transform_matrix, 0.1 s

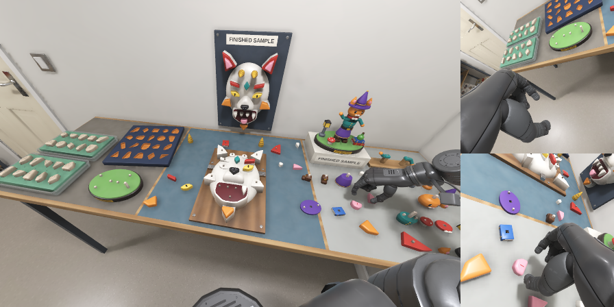R 222 -584 61, 0 1 -100, 80 60 0, 25, tips 15 19 124, 15 75 126, 6 44 74, -10 40 66, -22 39 60. L 273 417 225, 0 0 -100, -100 0 0, 24, tips 15 -20 124, 15 -74 125, 6 -44 74, -10 -40 66, -21 -39 59. Base. Camera 87 -31 549, 69 -26 -68, -35 -94 1
right matrix: -0.596 0.803 -0.001 0.222 0.803 0.596 0.005 -0.584 0.005 0.002 -1.000 0.061; gripper: 0.025; thumb: 0.015 0.019 0.124; index: 0.015 0.075 0.126; middle: 0.006 0.044 0.074; ring: -0.010 0.040 0.066; little: -0.022 0.039 0.060
left matrix: 0.000 -1.000 0.001 0.273 -1.000 0.000 0.000 0.417 0.000 -0.001 -1.000 0.225; gripper: 0.024; thumb: 0.015 -0.020 0.124; index: 0.015 -0.074 0.125; middle: 0.006 -0.044 0.074; ring: -0.010 -0.040 0.066; little: -0.021 -0.039 0.059
base: 0.000 0.000 0.000

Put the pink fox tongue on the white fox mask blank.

right matrix: -0.597 0.803 -0.001 0.222 0.803 0.597 0.001 -0.584 0.002 0.000 -1.000 0.061; ring: -0.010 0.040 0.067
left matrix: 0.000 -1.000 0.001 0.273 -1.000 0.000 -0.001 0.417 0.001 -0.001 -1.000 0.225; thumb: 0.015 -0.019 0.124; index: 0.016 -0.074 0.125; middle: 0.006 -0.044 0.075; ring: -0.010 -0.040 0.065
